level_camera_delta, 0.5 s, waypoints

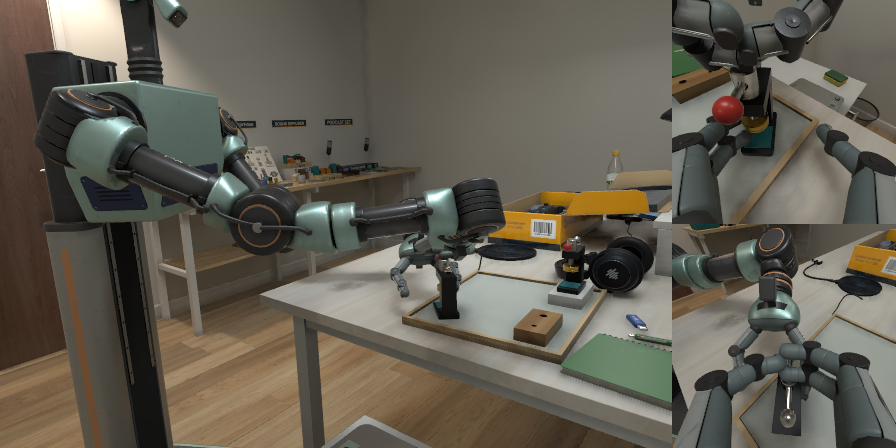R 189 232 860, -5 50 86, 100 -1 7, 0, tips 0 -6 129, 12 4 130, -12 2 127. L 164 308 856, -3 47 -88, -100 1 4, 75, tips 0 45 146, 12 -51 147, -12 -43 146. Base. Camera 1108, -1 19 98, 100 6 0

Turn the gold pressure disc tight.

R498512499500500502501t500501500i500499500m500500502 L495501512500500500484t500499500i500514499m500500500 B500500500
